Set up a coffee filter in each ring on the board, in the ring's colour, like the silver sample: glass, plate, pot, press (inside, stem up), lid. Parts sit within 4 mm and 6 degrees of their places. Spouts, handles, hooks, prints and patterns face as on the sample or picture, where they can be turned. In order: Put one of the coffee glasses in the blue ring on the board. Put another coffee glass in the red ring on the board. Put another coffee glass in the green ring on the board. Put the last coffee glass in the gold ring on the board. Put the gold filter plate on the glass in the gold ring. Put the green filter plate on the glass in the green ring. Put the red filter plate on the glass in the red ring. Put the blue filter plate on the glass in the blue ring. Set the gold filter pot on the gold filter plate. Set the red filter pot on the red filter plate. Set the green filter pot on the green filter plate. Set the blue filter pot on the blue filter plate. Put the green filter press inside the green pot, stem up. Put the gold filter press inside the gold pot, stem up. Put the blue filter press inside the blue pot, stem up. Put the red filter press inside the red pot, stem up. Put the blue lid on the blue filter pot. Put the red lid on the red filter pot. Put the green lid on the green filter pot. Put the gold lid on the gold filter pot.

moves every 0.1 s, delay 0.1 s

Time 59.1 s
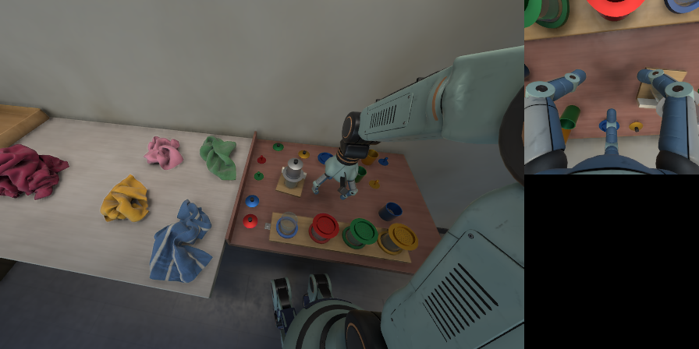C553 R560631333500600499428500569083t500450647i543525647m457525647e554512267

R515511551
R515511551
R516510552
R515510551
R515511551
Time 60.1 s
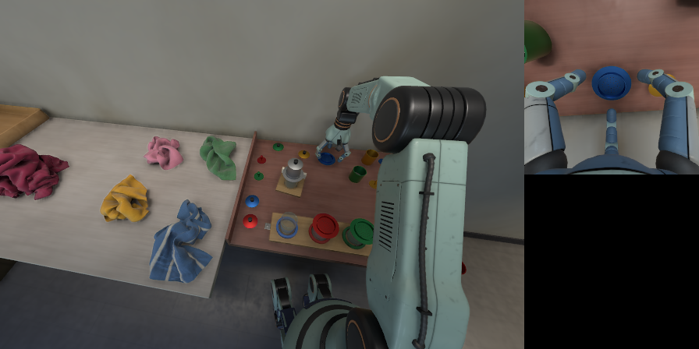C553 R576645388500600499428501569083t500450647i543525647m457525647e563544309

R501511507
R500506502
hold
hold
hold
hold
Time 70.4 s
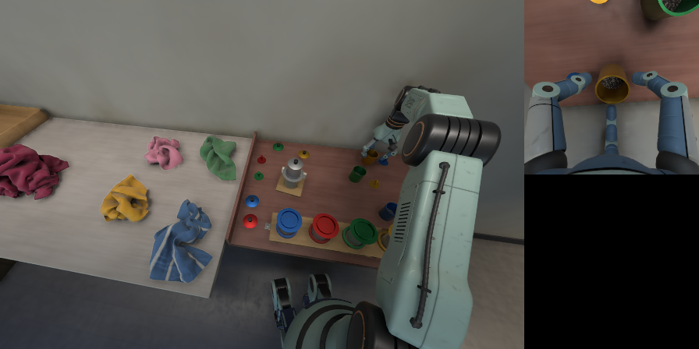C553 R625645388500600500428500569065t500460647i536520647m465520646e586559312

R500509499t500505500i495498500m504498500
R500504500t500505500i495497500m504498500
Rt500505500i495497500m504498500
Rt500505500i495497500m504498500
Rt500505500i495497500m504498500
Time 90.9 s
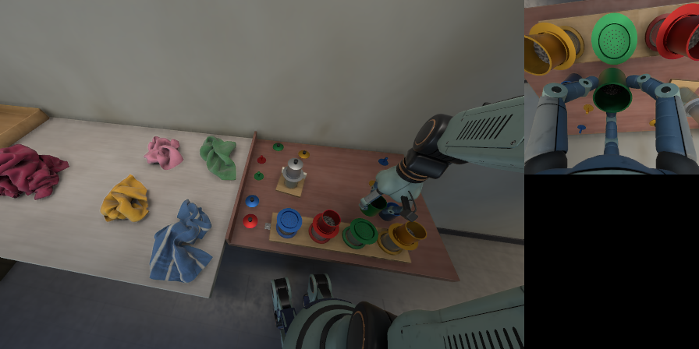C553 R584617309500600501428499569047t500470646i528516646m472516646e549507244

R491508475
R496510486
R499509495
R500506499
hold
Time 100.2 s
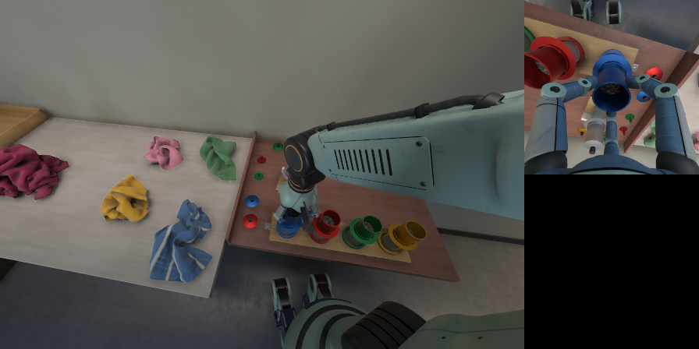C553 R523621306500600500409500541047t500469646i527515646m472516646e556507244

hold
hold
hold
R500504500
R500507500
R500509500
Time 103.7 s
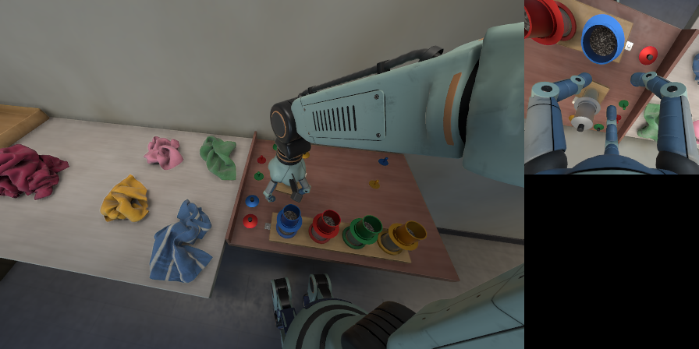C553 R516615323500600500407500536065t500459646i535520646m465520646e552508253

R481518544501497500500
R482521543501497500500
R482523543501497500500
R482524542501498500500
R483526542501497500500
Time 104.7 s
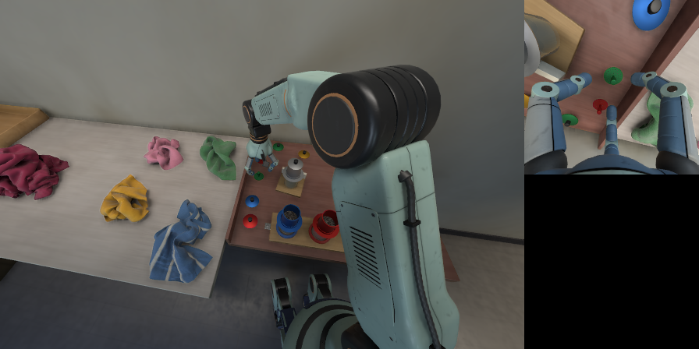C553 R498640364501600499403501526065t500459646i535520646m465520646e531532295

R499513504501499500500
R500506501
hold
hold
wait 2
R499504499t500511500i490494500m510494500
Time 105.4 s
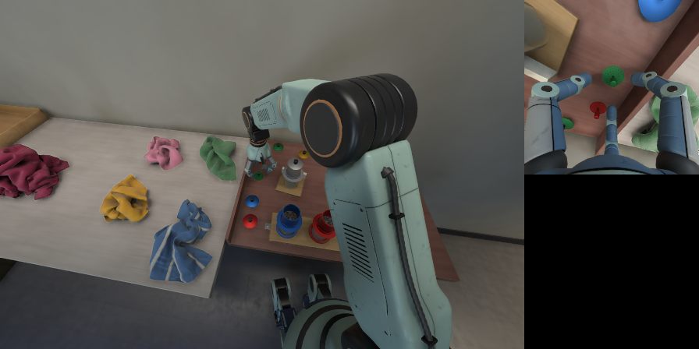C553 R498645365500600500403500525065t500459646i535520646m465520646e530536298

R498508498
R499511498t500511500i490494500m510494500
R500511499t500511500i490494500m510494500
R500509500t500510500i490494500m510494500
R500505500t500511500i490494500m510494500
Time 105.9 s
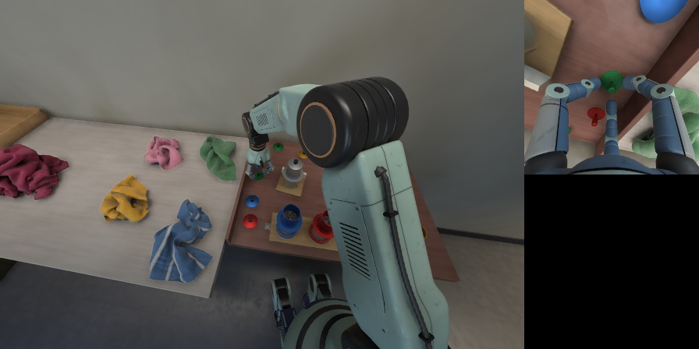C553 R497650365501600500403500525034t500475646i521512647m478512647e529538300

R500502500t500511501i489494500m510494500
Rt500502500i498499499m502499499
Rt500504498i493496497m507496497
Rt500501499i498499499m501499499
Rt500505499i494497498m505497498
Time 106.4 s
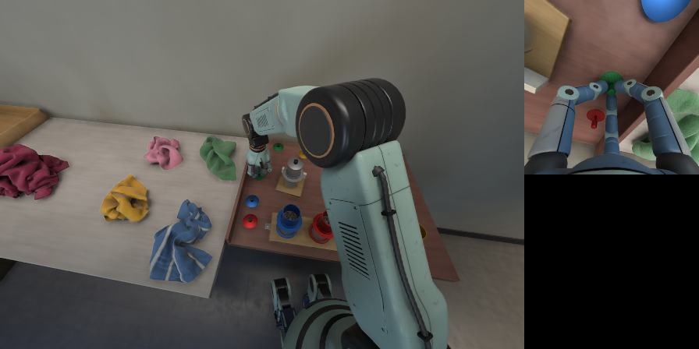C553 R497651365500600500403500525011t500486646i511506645m488506645e529538300

Rt500508497i492496496m508496496
Rt500509497i490494495m510495495
hold
Rt500507497
hold
R500499500
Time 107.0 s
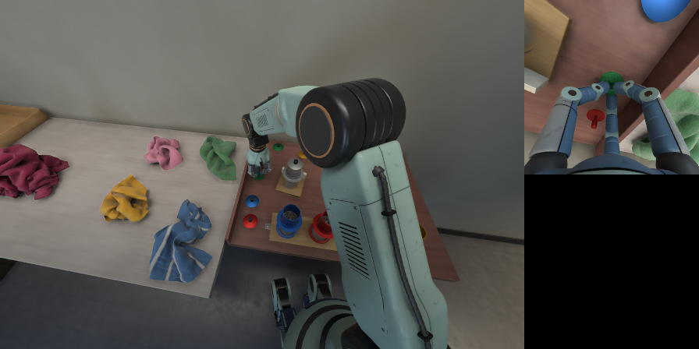C553 R497651365500600500403500525008t500488646i509506646m490506645e529538300

R500495500
R500488499
R501478498
R503470498
R506461495
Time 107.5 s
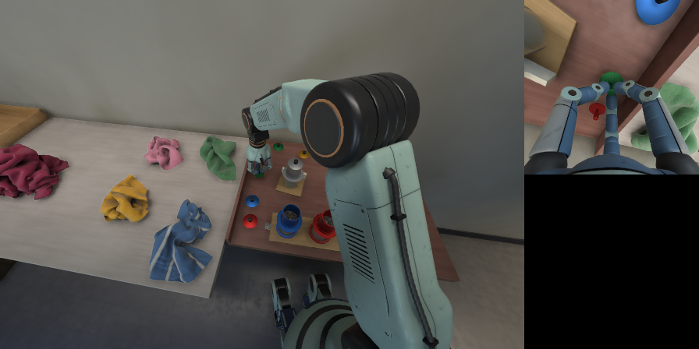C553 R498644364500600500403500525008t500488646i509506646m490506645e530536298

R510455492
R516452487
R521453483
R527458478499500500500
R531465474
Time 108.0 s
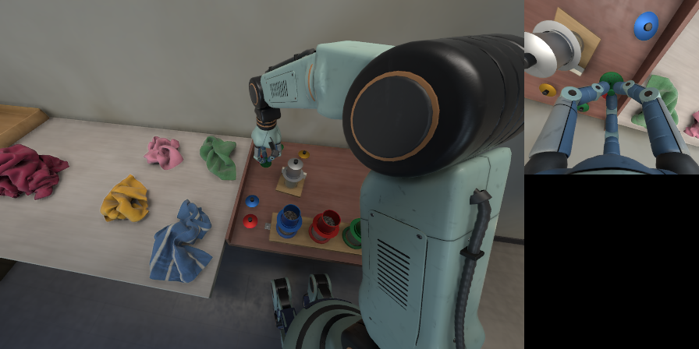C553 R506619358500600501403500524008t500488646i509506646m490506645e537523286

R535472471
R537477469
R540482467
R542487466
R541492466
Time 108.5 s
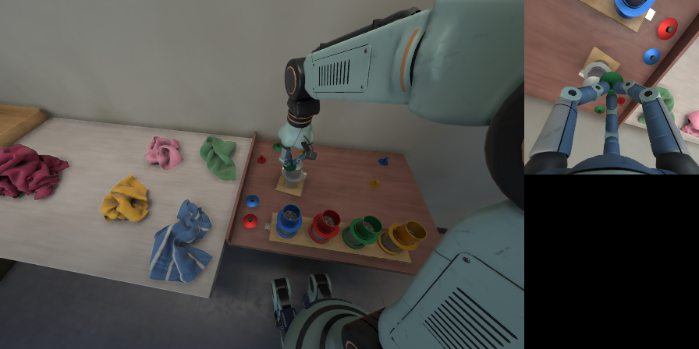C553 R526606341500600501403499525008t500488646i509506646m490506645e548512265

R542494465
R542497466
R542499466
R542500466
R542500466
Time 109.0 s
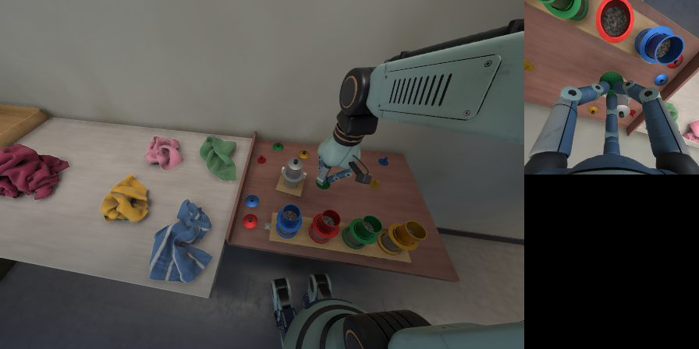C553 R549603323500600501403499525008t500488646i509506646m490506645e553507244

R543502465
R541504466499500500500
R540507468
R537510471
R530513477
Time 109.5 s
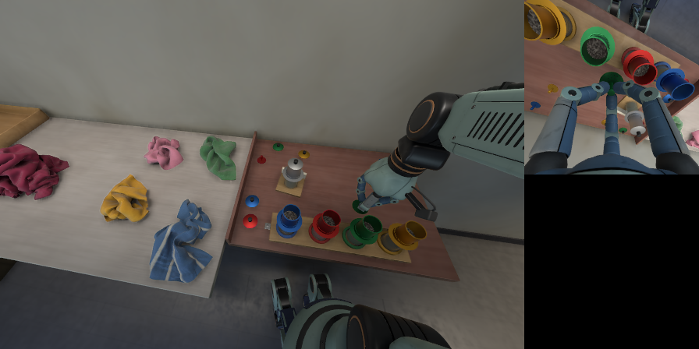C553 R571605304499600501403499525008t500488646i509506646m490506645e546506229

R523515483
R514515490
R506512496
R502507499
hold
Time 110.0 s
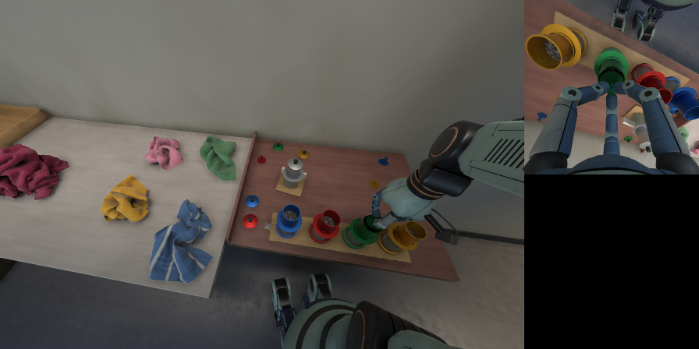C553 R580612298500600500403500525008t500488646i509506646m490506645e542507231

hold
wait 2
R500503499
R500506499
R500510500
R500513500
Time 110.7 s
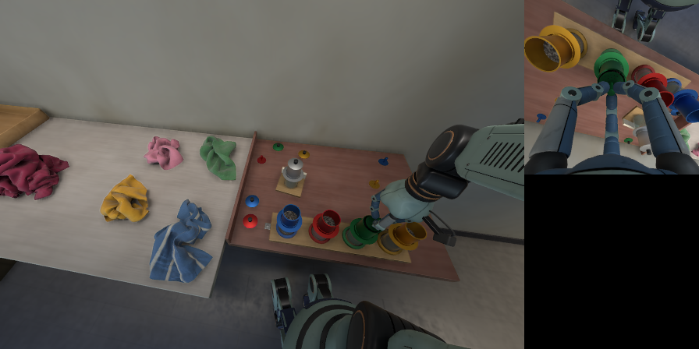C553 R580613297500600500403500525008t500488646i509506646m490506645e543507232

R500512500t500508496m508496496
R500510500
R500507500
R500504500
hold
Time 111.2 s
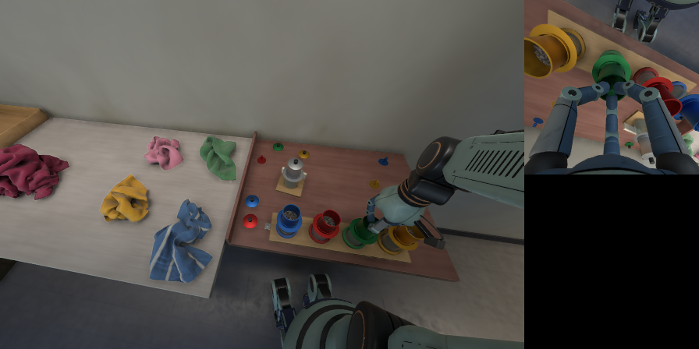C553 R580620297500600500403500525008t500488646i509506646m490506645e545507235

hold
R500500500
hold
Rt500506497i493496496m506496497
Rt500502499i497499499m502499499
R500499500t500499500i501500500m499501500
Rt500497500i503501500m497502500
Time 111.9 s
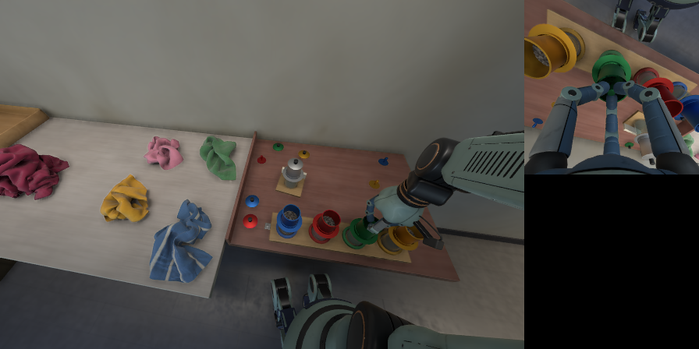C553 R580620297500600500403500525009t500488646i510506646m489507646e545507236

R500498500
R500494500
R501490501t500498500i502501500
R506486508i502501501m499500501
R512485516i502501501
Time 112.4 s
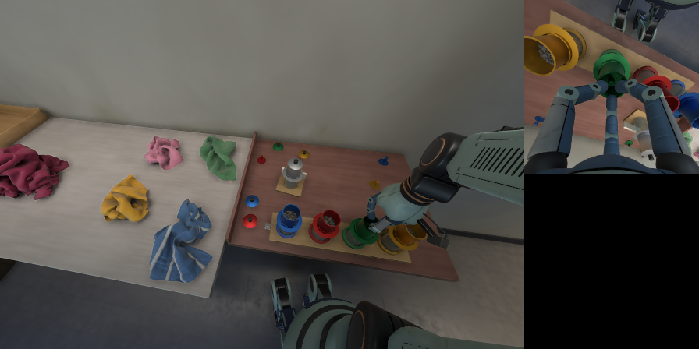C553 R580616298500600500403500525015t500484646i513508646m486508646e544507234

R519494526t500499501m499500501
R525504535i501501500
R528512539
R528516540i501500500
R528519539i501500500
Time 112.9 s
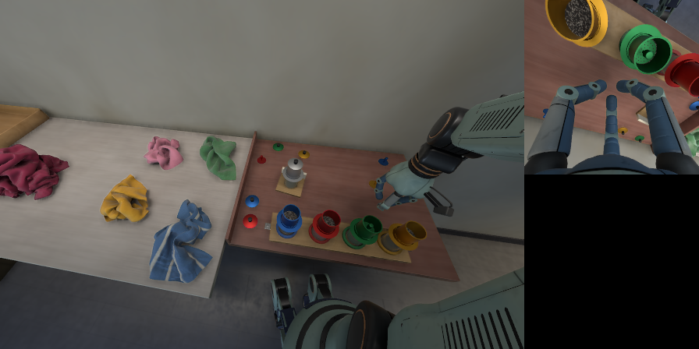C553 R592617315500600499403500525018t500483647i514509646m485509647e552507250

R528520539
R527521538
R527522537
R527523537
R527524537
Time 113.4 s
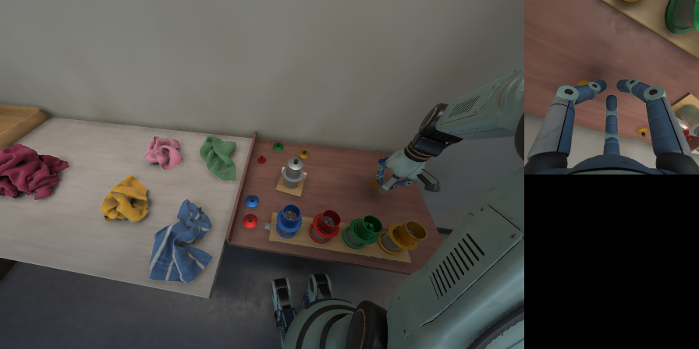C553 R607629336499600499403500525019t500483647i515509647m485509647e566516274

R526524535
R523523531
R518522525
R513521520
R508516512
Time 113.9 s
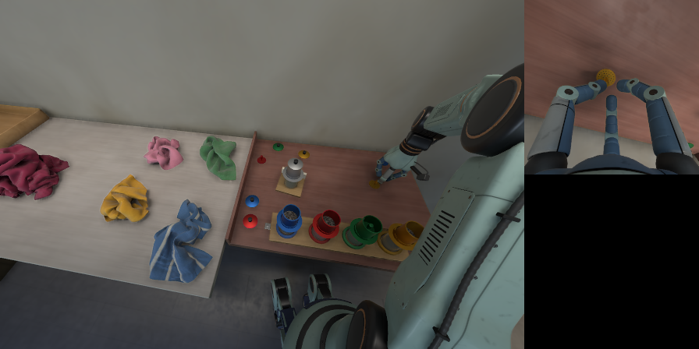C553 R619640351500600499403500525019t500483647i515509647m485508647e578529291

R504511506
R501505502
hold
R500500500
hold
hold
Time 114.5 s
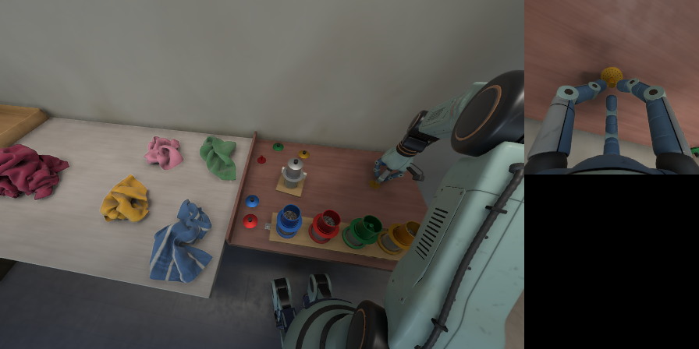C553 R621645355500600500403500525019t500483647i515509647m485508647e581534295

R500505500
R500509499
R500511499
R500511500
R500507500
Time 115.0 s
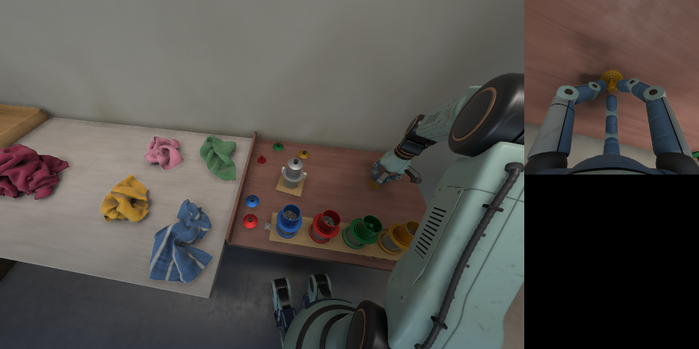C553 R621649355500600500403500525019t500483647i515509647m485508647e581535296

hold
hold
R500500500t500506500i496498500m505497500
R500501500
Rt500506500i496498500m505497500
Rt500506500i496497500m505497500
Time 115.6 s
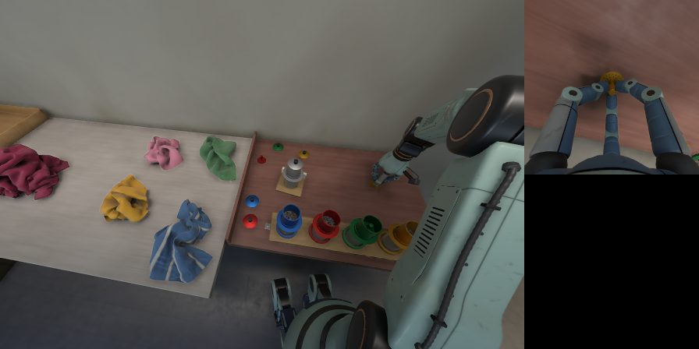C553 R621651355500600500403500525011t500488647i512507647m489507647e582536297

Rt500503498i497498498m503498498
Rt500505496i493496496m507496495
Rt500508494i489494493m511494492
Rt500509495m511494493
R500499500
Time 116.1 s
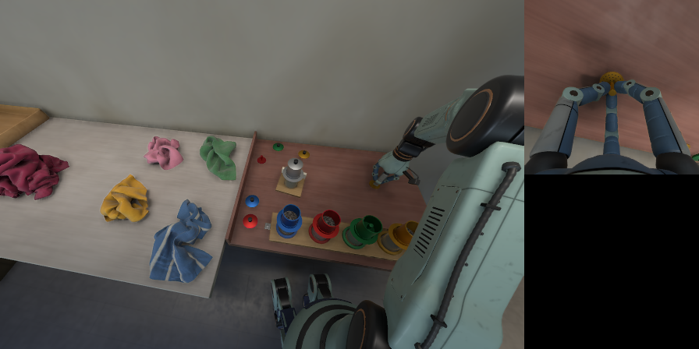C553 R621651355500600500403500525007t500489646i511506646m490506646e582536297

R500495500
R500489499
R499480496
R498472492
R497466484
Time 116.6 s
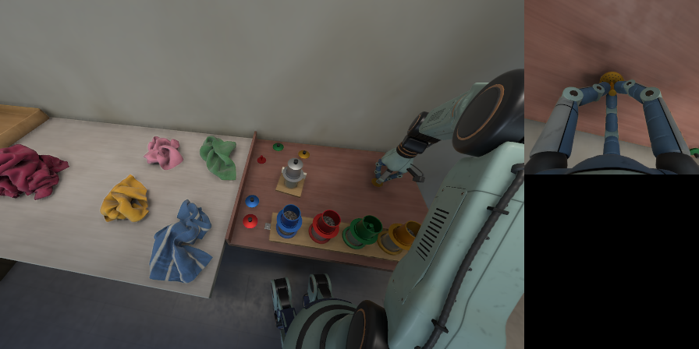C553 R621644353500600500403500525007t500489646i511506646m490506646e580533294

R495463476
R493464469
R492465463
R492470460
R492473458
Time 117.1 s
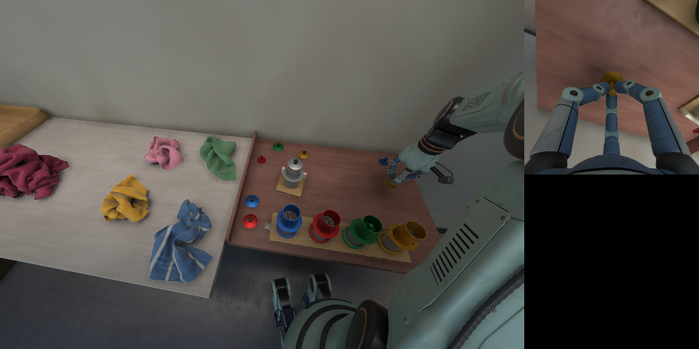C553 R618625338500600501403500525007t500489646i511506646m490506646e572520279

R491474456
R490476454
R490479453
R490481454
R490484454
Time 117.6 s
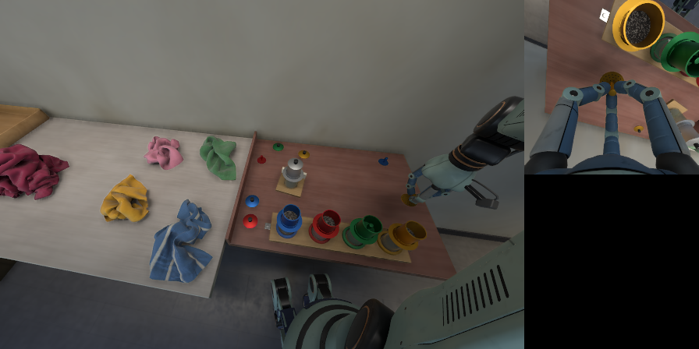C553 R613612313500600501403500525007t500489646i511506646m490506646e560510259

R491489456
R493499464
R495507473
R497510485
R499510494
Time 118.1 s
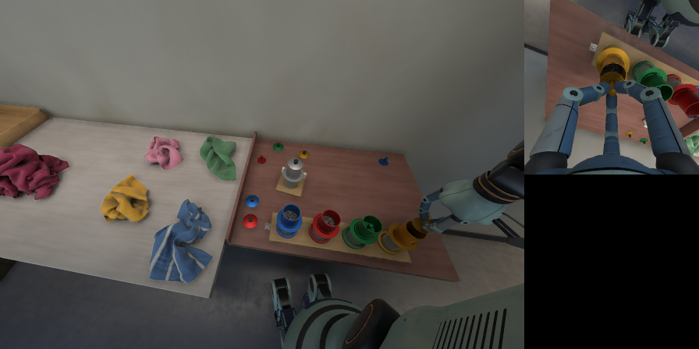C553 R609610294500600501403500525007t500489646i511506646m490506646e547507247

R500507499
hold
R500500500
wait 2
R500503501
R499506502
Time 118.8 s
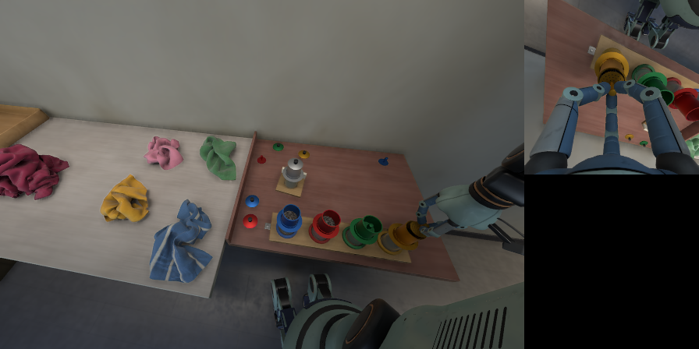C553 R609612293500600500403500525007t500489646i511506646m490506646e548507247

R499510501t500508497i489494494m510494495
R500512500
R500512500
R500510500t500506497i491494495m509495495
R500507500t500505497i493495496m508496496
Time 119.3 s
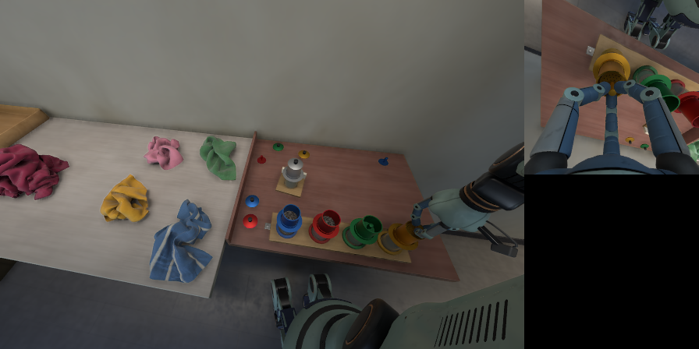C553 R609618294500600500403500525007t500489647i511507646m490506646e550507249

R501504500
R500502500i492496496
Rm507496496
hold
hold
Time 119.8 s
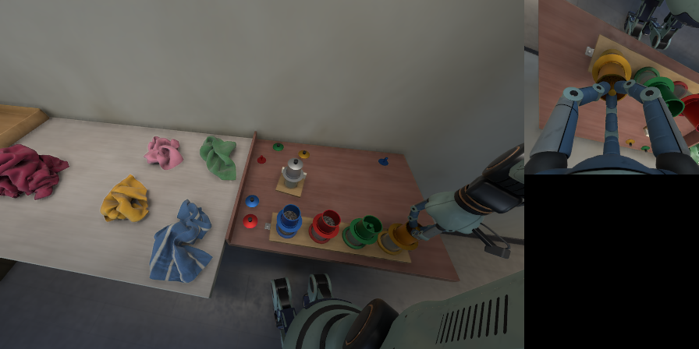C553 R609620294500600500403500525008t500489646i511506646m490506646e551508250

R500499500t500503499i496498498m504498498
Rt500500501i500499500m501500500
R500499500t500498500i502501500m498501500
R500498500t500496500i503502500m496502500
R500494500t500496499i503502500
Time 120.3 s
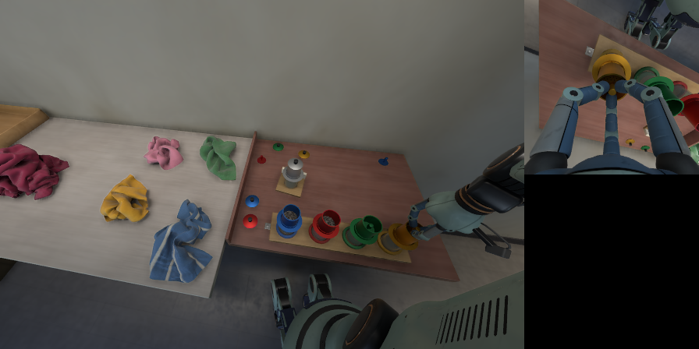C553 R609620294500600500403500525011t500487647i513507647m488506647e551507250

R501489502i502501500m497502500
R504486511t500498500
R508486521
R513493533
R517500541
